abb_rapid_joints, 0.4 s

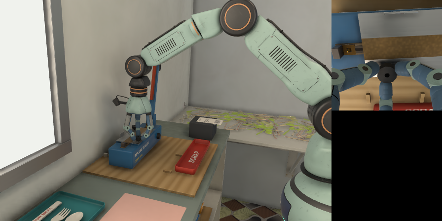R joints 0 34 80 -1 57 122, 566 1 105, 1 -1 -100, -51 -86 1, 23, tips 0 -20 147, 17 11 147, -17 8 148. Torso joints 264. Base. Camera 171 836 456, 32 -91 -27, -94 -34 3
MoveAbsJ [-0.4,33.8,80.2,-1.1,56.8,121.8], vmax, fine, tool0;
g_MoveTo 22.9;
Set_thumb [0.0,-19.6,146.6];
Set_index [17.3,10.6,146.9];
Set_middle [-16.6,8.2,147.8];
Set_torso [263.8];
Set_base [0.0,0.0,0.0];

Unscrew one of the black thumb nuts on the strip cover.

MoveAbsJ [-0.3,33.8,80.0,-0.7,57.2,69.3], vmax, fine, tool0;
g_MoveTo 4.9;
Set_thumb [0.0,-6.4,140.7];
Set_index [1.2,0.6,137.8];
Set_middle [-0.3,0.9,137.6];
Set_base [0.0,0.2,0.0];
